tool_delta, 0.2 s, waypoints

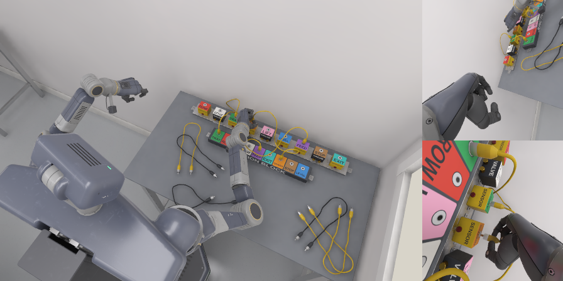R 169 1142 750, 76 50 41, -48 1 88, 3, tips 18 34 106, 18 58 108, 6 45 61, -10 43 55, -22 42 50. L -353 1008 780, -2 96 27, -92 9 -39, 10, tips 17 -29 106, 17 -65 108, 6 -43 74, -10 -40 66, -21 -39 59. Base. Camera 1236, -3 87 49, 100 3 0

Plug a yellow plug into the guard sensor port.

R506500504500500500497t501510496i502490494m500500501r499500501l500500500 L500500500500500500501t500500500i500500500m500500500r500500500l500500500 B500500500
